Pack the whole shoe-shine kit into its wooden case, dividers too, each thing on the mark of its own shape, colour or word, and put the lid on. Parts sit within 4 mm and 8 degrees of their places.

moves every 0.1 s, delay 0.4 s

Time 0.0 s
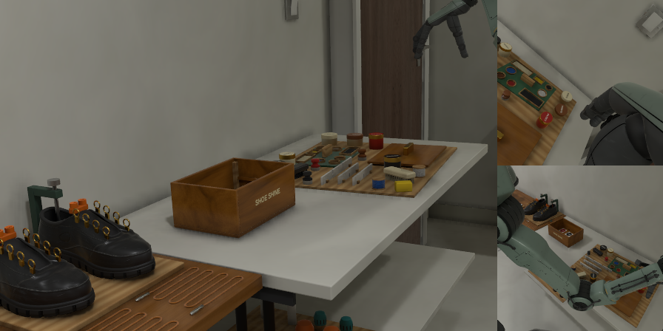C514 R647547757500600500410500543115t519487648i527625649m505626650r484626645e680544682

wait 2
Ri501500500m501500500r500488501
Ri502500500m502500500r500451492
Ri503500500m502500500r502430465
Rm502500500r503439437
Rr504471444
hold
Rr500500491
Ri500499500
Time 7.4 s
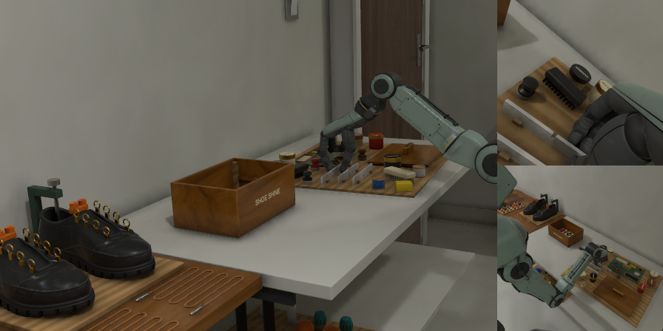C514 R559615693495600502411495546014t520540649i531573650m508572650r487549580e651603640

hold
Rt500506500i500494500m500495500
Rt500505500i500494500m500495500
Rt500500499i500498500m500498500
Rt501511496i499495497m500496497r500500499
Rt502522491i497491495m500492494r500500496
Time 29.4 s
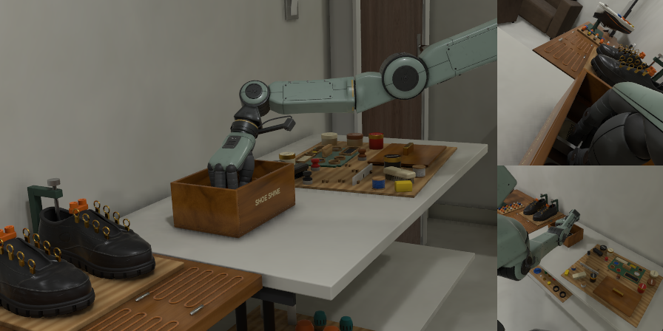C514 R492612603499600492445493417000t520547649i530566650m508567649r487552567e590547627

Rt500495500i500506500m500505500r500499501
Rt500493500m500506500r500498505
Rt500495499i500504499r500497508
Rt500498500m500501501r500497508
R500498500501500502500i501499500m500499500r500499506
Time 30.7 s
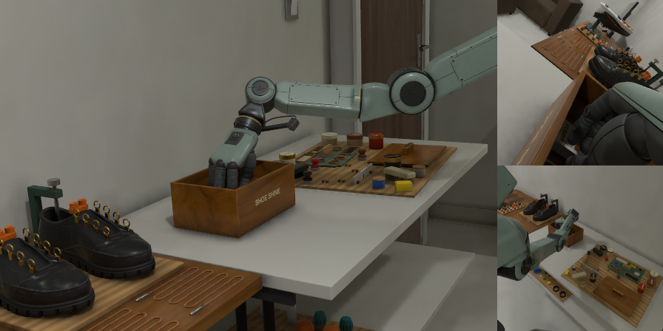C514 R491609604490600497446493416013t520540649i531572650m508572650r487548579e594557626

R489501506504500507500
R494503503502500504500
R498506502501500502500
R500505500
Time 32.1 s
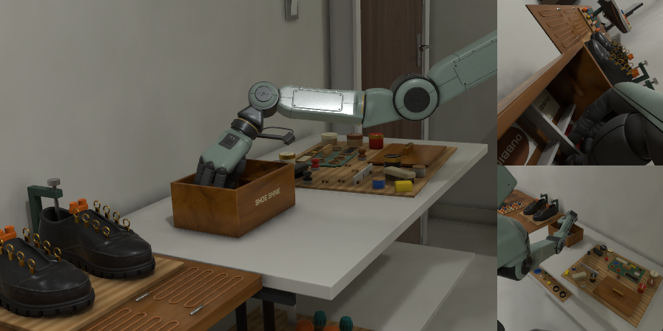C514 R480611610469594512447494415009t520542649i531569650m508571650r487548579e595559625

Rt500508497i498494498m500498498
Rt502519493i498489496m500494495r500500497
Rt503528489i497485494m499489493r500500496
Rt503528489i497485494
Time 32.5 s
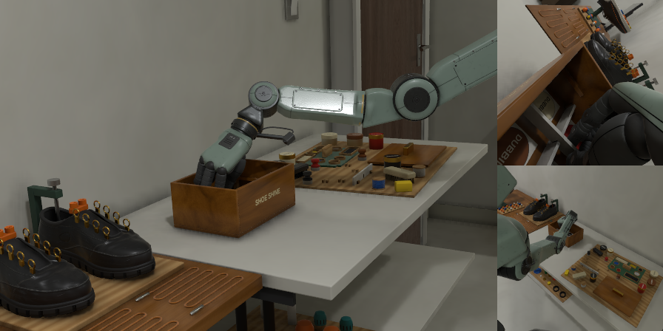C514 R480611610469594512447493415002t520545649i531566651m508566650r487548579e595559625

Rr500500497
R500500500500500499500r500500497
R500501500499500498500r500500497
R499502501499500498500r500501497
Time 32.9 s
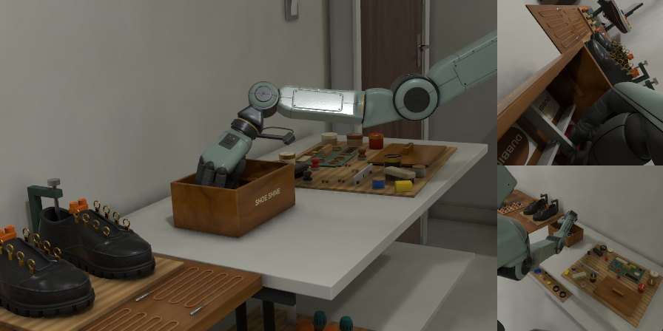C514 R480611610469594512447494415000t520546648i531564650m508565649r487548577e595559625

R499502501499499498500r500501497
R500502500499499498500
R500503501499500498500r500501497
R500503501499500498500
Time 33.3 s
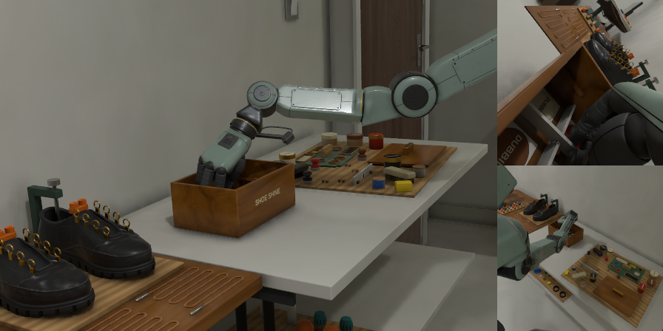C514 R480611610471595511447494415000t520547648i532564650m508566649r487549573e594557625

hold
R500501500r500501498
hold
hold
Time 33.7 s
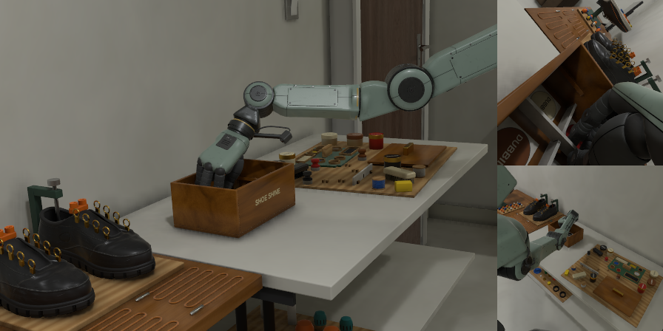C514 R480612610473596510447494415000t520547648i532564650m508566649r487550570e592553626

R501503500501500502500
R502505499502500504500
R502506499
R501507500
R500505500
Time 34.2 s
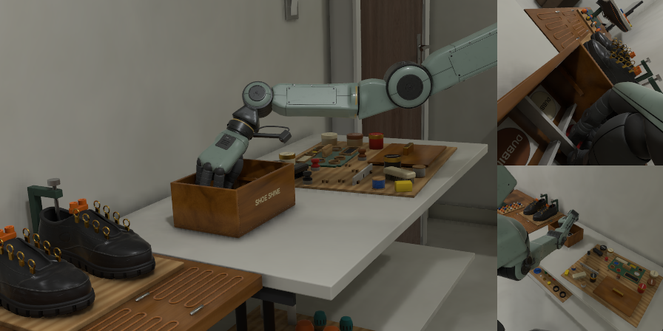C514 R480612610474596509447494415000t520547648i532564650m508566649r487551567e592552626

hold
hold
R500504500
R500506500
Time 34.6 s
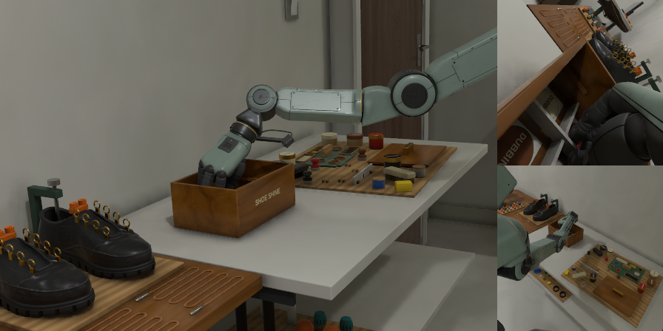C514 R480613610471595511447493415000t519547648i532565651m508566649r487551567e594557626

hold
hold
R499501500
hold
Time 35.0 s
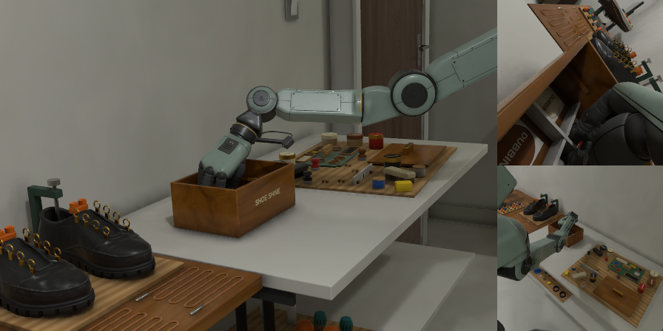C514 R480614610471595511447493415000t519547648i532565651m508566649r487551567e594556626

hold
R500501500
R500500500t504526489i496484493
hold
hold
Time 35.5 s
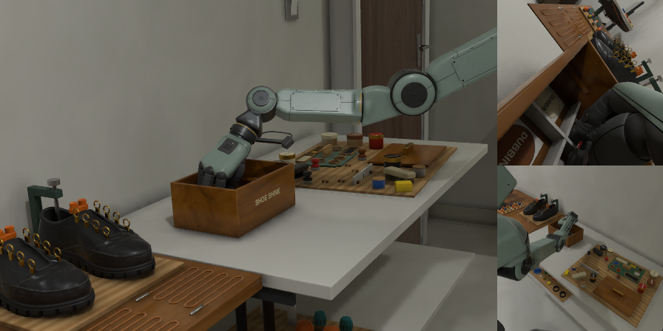C514 R480614610471595511447493415000t519547648i532565651m508566649r487551567e594556626

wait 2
Rt502514495i497492497m500494497
Rt499500500i499500500m500499500
Rt500499500i500501500m500501500
hold
Rt500500499i500501500m500501500
Rt500499500m500501500
Rt500496500i500505500m500505500r500500501
Rt500494500i500508499m500506500r500498506
Rt500496500i499510499m500504500
Rt500499500i499505499r500499506
R500498500i499500500r500499507
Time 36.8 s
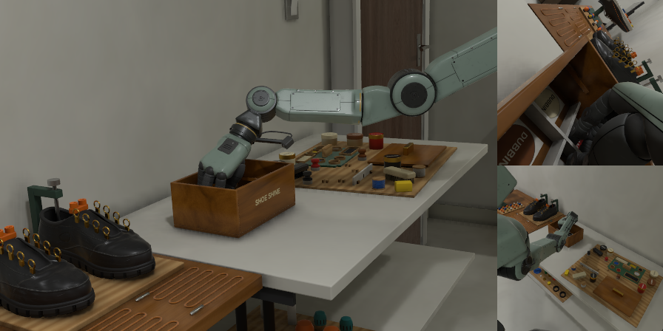C514 R480614610471595511447494415004t519544648i532567651m508568650r487551567e594556626

R501496500i499497500r500499506
R501489500
R500479500r500500502
R503470503500502500500
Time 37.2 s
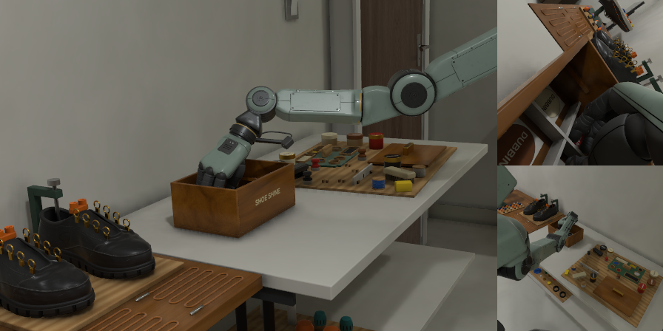C514 R480614610471595511447494415015t519540649i531575650m508573649r487549574e594556626

R509466507499504500500
R514466509499506499500
R518471513498508499500
R523479516497511499500
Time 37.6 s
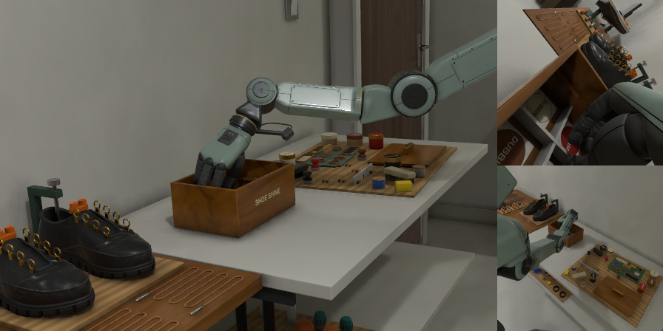C514 R480607610471595511447494415014t519540649i531572650m508573649r487548579e594557626

R525484518497512498500
R527486520497513498500
R533489524497516498500
R538493528497518498500
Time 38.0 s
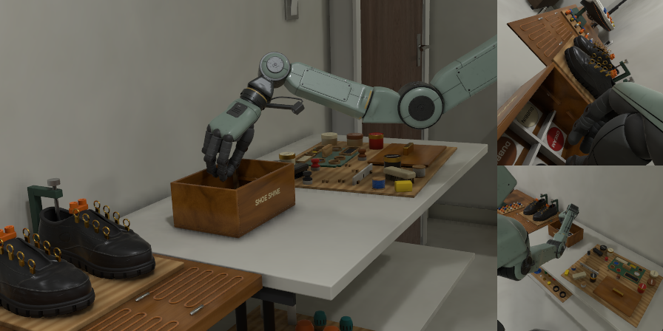C514 R487593615472595512438491422013t519540649i531572650m508573649r487548580e598564627

R542495531496520498500
R546498534495522497500
R549502535495523497500
R549505536495523497500
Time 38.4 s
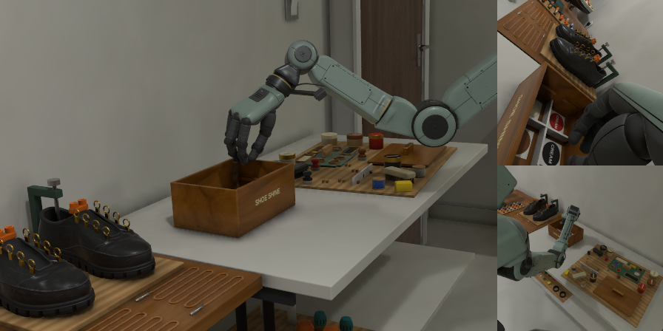C514 R501587625476596512422489438013t519540649i531572650m508573649r487548580e607575629

R549507536495523497500
R549509536495524497500
R548511536495523497500
R548513536495523497500
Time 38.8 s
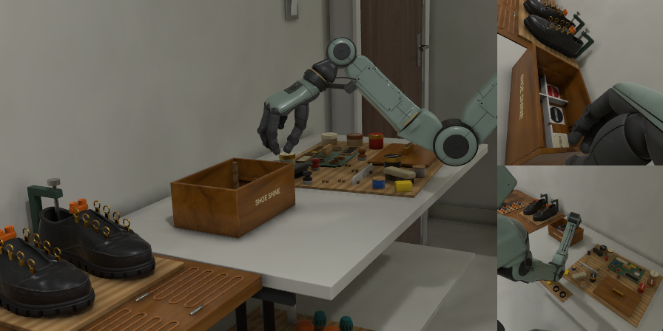C514 R519587637482598512408487464013t519540649i531572650m508573649r487548580e621588632

R548516536495523497500
R547518536496523497500
R543520533496521497500
R538521528496518497500
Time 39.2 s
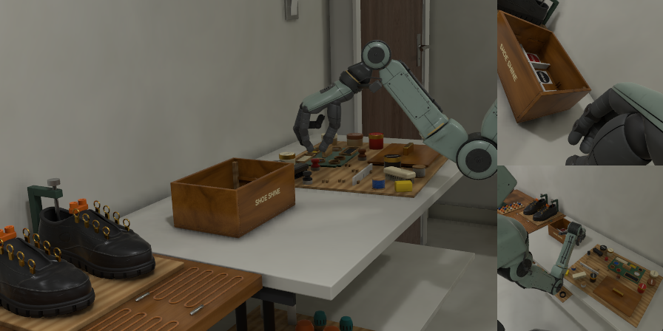C514 R541590652488599509401488499013t519540649i531572650m508573649r487548580e636598634

R527519520498513497500
R516516512499508498500
R507511505
R502505502
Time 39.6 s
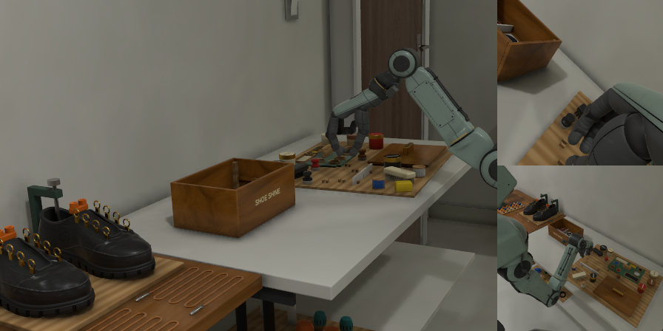C514 R565598668493600504407492536013t519540649i531572650m508573649r487548580e651604633

hold
hold
R500507500
R500515500
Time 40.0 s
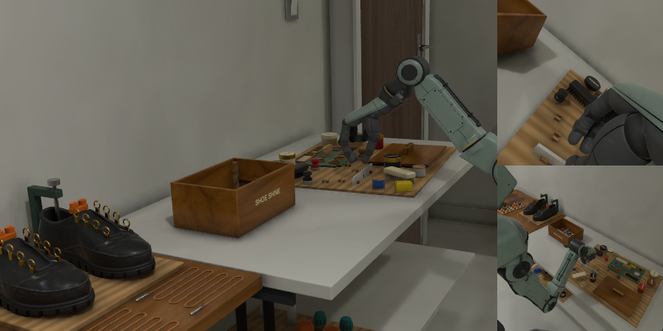C514 R571604673495600502411494545013t519540649i531572650m508573649r487548580e658607632

R500519500
R500519500
R500516500
R500511500
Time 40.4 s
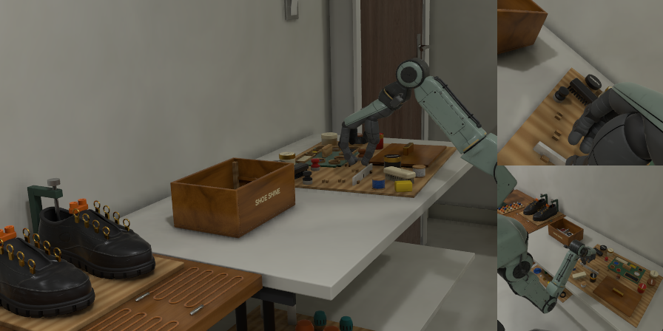C514 R571605673495600502411495545013t519540649i531572650m508573649r487548580e659607631

R500506500
hold
hold
hold
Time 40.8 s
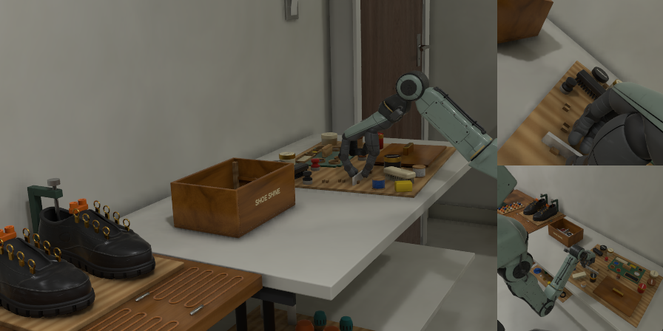C514 R571614673495600502411495545013t519540649i531572650m508573649r487548580e664608629

Rt500503500i500498500m500497500
Rt500505500i500496500m500496500
Rm500496500
Rt500504500i500496500m500496500
Rt500504500i500496500m500496500
Rt500504500i500496500m500496500
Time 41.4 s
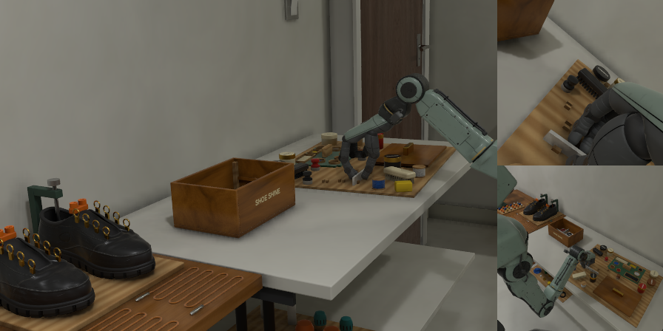C514 R571615673495600503411495545011t519541649i531572650m508571650r487548580e664609628

Rt500501500i500501500m501500500
Rt501511496i499496498m500496497r500500499
Rt503521491i498491496m499491495r500500496
Rt503527488i497487495m499487493
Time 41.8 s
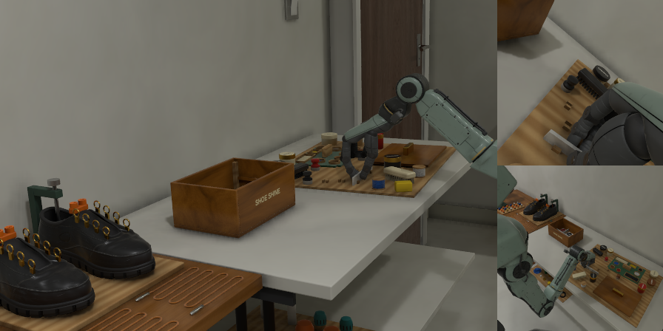C514 R571615673495600503411495545003t519545649i531567650m508567650r487548580e664609628

R500497500r500500496
R500493500r500500497
R497486498500499500500r500500497
R493478495500497500500r500500497
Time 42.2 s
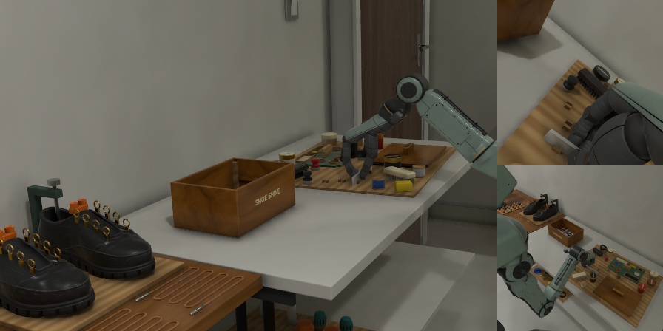C514 R571615673495600502411495545000t519548648i531567649m508567649r487548577e665609628

R484472488500492500500r500501497
R473469478500485499500
R464470470500481499500r500501497
R459472467500479500500
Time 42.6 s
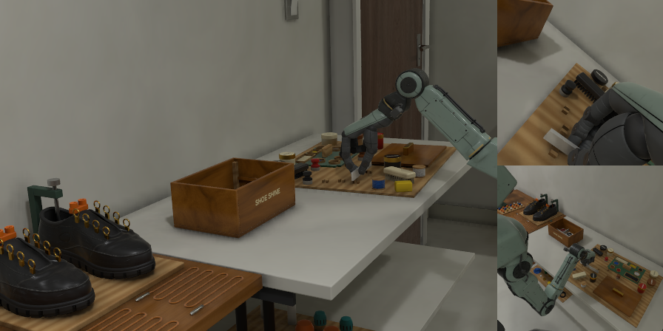C514 R570610672495600502410494544000t520548648i530567649m509566649r487548573e663608629

R458474466499477501500
R457477465499477501500t503524490r500501498
R456479464499477500500
R456481463499476500500
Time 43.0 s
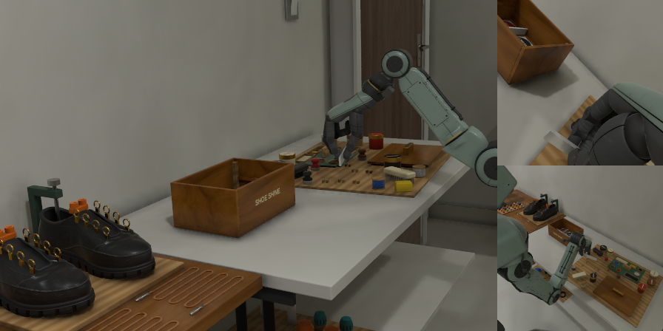C514 R557597662495600502403495522000t520548648i530567649m509566649r487550570e648603634

R455484464499476501500
R454486464499476501500
R456489464499477501500
R460494467499479501500
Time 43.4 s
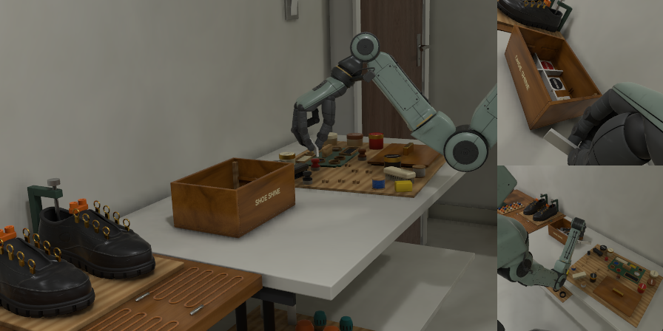C514 R537587647496600500401496487000t520548648i530566649m509566649r487551567e629593636

R463498470499480501500
R466504473499482502500
R469510476500484502500
R479515483500489501500
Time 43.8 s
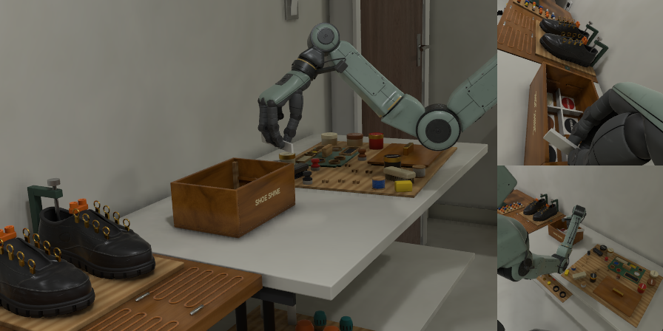C514 R518582631497600498412496452000t520548648i530566649m509566649r487551567e612579636

R489516492499495501500
R496512498
hold
hold
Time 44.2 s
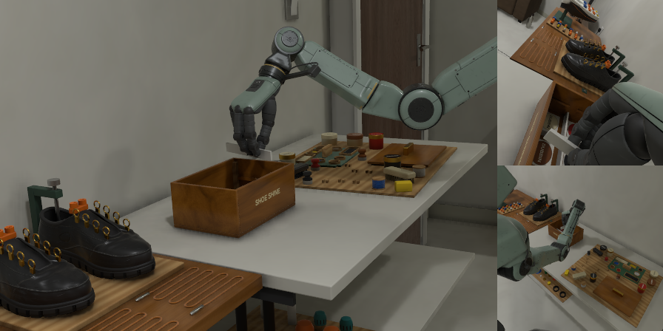C514 R503584620497600497428496431000t520548648i530566649m509566649r487551567e601566633

hold
R501503501499499501500
R501506502497499502500
R501509502497500502500
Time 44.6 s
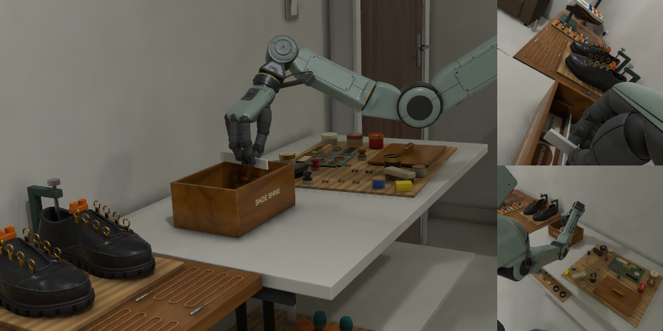C514 R501588618496600496430495429000t520548648i530566649m509566649r487551567e600565632

R501512502498499502500
R502517502496494503500
R502519503495490504500
R502521504494488504500
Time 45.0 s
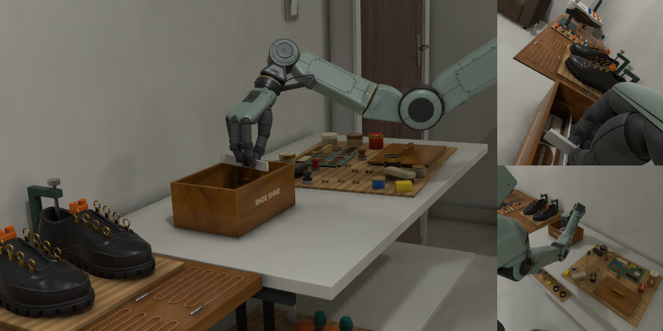C514 R502590619494600493430491429000t520548648i530566649m509566649r487551567e601566633

R502521504494488503500
R501520503496491502500
R501518501498495502500
R501511501499498501500
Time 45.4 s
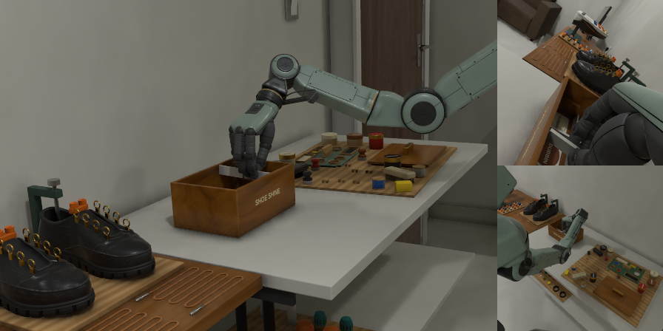C514 R502597619491599487439484422000t520548648i530566649m509566649r487551567e603569635

hold
hold
Rm498487493r499501500
hold
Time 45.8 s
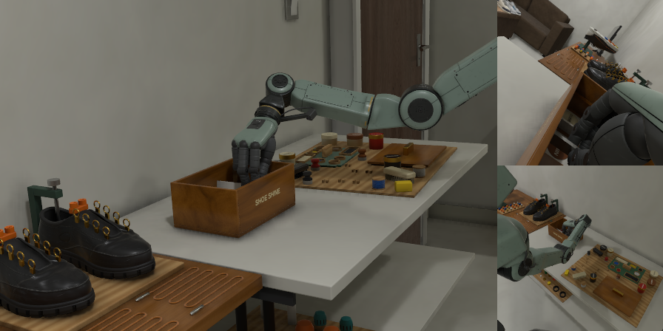C514 R503606620489597480449478417000t520548648i530566649m509566649r487551567e603567638

R500504499
R500508499
R500508500
R500505501
R500503501
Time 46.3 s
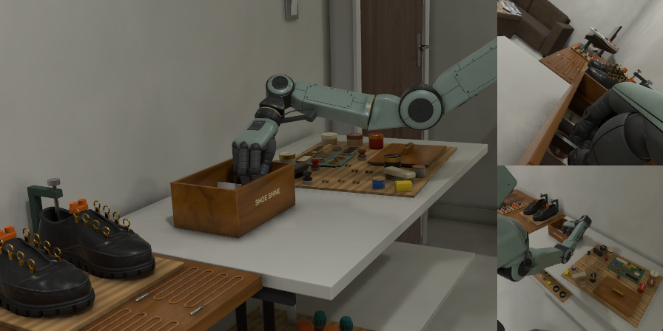C514 R503606620489597480449477417000t520548648i530566649m509566649r486551567e603567639

R501501501
R501501502
R501501502
R501501502
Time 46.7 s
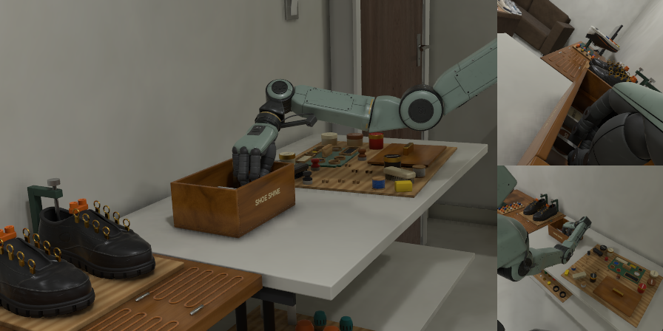C514 R503609620489597480449478417000t520548648i530566649m509566649r486552567e603568639

R501501502501500499500
R500501500502500498500
R499501499503500497500
hold
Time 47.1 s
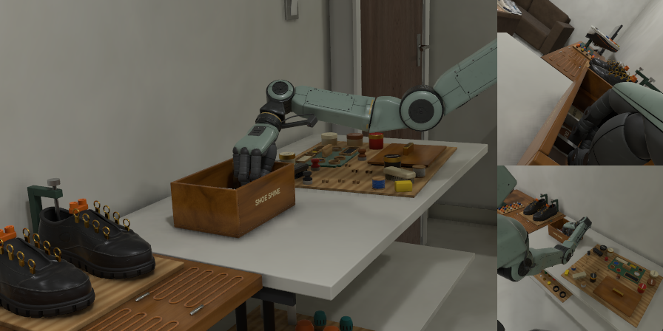C514 R503609621489597480449477417000t520548648i530566649m509566649r486552567e603568639

R500501500
hold
hold
R499502499504500496500
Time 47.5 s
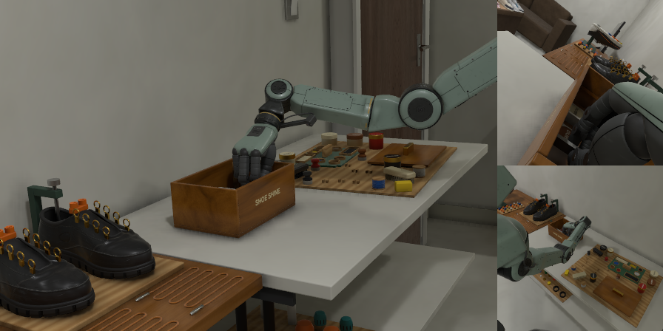C514 R503610621491598482449480417000t520548648i530566649m509566649r486552567e602566638

R498503497508499493500
R498503497506499495500
R499504499502500498500
hold
R499503500
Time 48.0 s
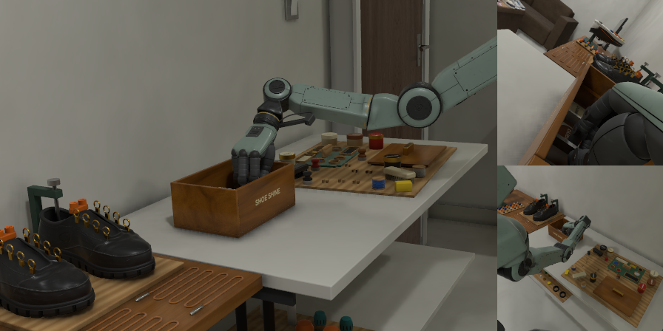C514 R503610621495599485448484416000t519548648i530566649m509566649r486552567e601565638

R499503500
hold
R499501501
R499502501501500501500
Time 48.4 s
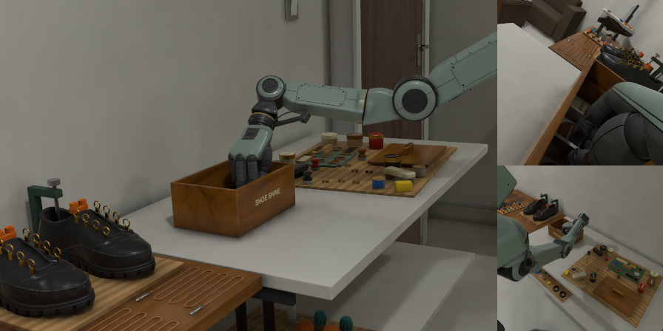C514 R503611620499600490448491415000t520548648i530566649m509566649r486552567e598561636

R500503500
R500503500
hold
hold
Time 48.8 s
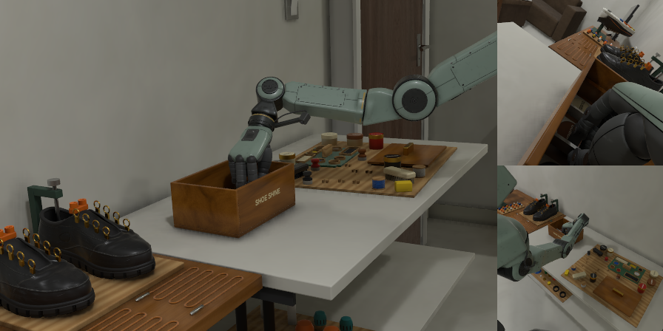C514 R503612620499600490448491415000t520548648i530566649m509566649r486552567e598561636

hold
R500502500
R500504500
R500507500
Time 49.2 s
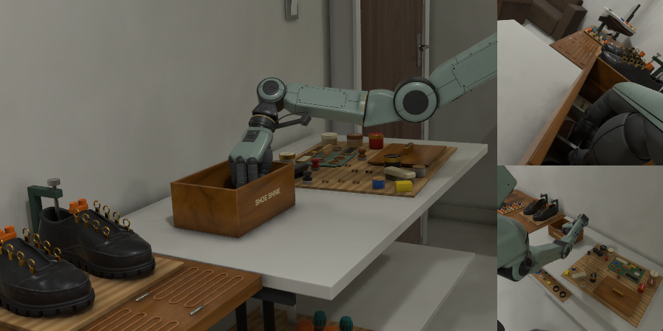C514 R503612620498600491448492415000t520548648i530566649m509566649r486552567e599562636

R500508500
hold
R500504501
hold
hold
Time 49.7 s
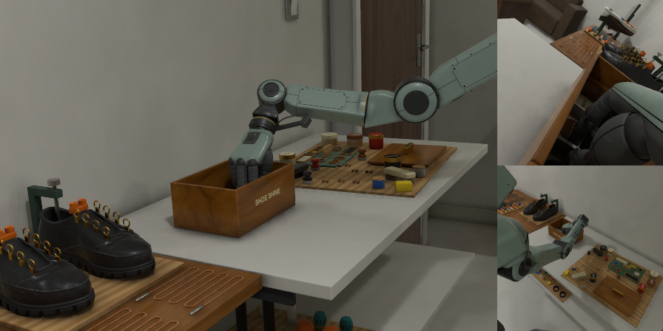C514 R503614620498600491448492415000t520548648i530566650m509566648r486552567e599562636

R500504500
R500505500
hold
hold
R499501500
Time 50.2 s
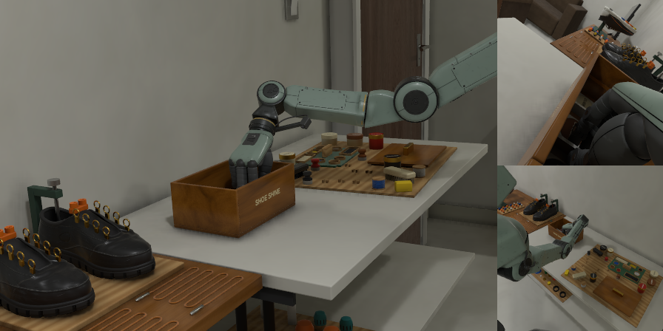C514 R503614620498600491448492415000t520548648i530566649m509566649r486552567e599562636

hold
hold
R500501500
R500500500
hold
